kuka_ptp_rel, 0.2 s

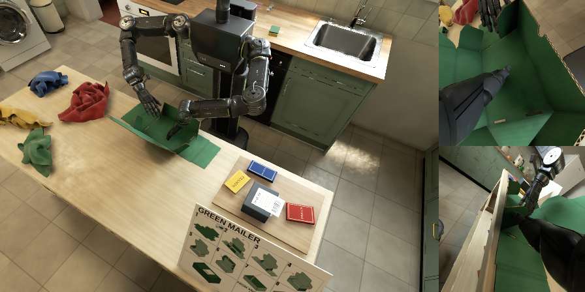R joints 54 77 -79 117 103 -35 -44, 412 -222 843, 5 13 -99, 39 91 14, 23, tips 47 87 62, 22 120 82, 3 125 90, -15 122 82, -34 104 70. L joints 84 25 -101 93 86 -62 -7, 484 34 846, -9 36 -93, -24 90 38, 25, tips 47 -87 63, 23 -121 81, 4 -129 86, -15 -122 82, -34 -103 71. Torso joints 692. Base. Camera 1068 487 1769, -54 -24 -81, -47 88 5

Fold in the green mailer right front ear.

R: PTP_REL {A1 -0.63, A2 1.54, A3 0.29, A4 0.18, A5 1.62, A6 0.30, A7 -1.75}
R: GRIP(23.1)
R: SET_middle({middle_x -0.1, middle_y 1.5, middle_z -1.4})
L: PTP_REL {A1 0.02, A2 -0.02, A3 -0.01, A4 0.05, A5 -0.03, A6 -0.01, A7 0.08}
L: GRIP(10.1)
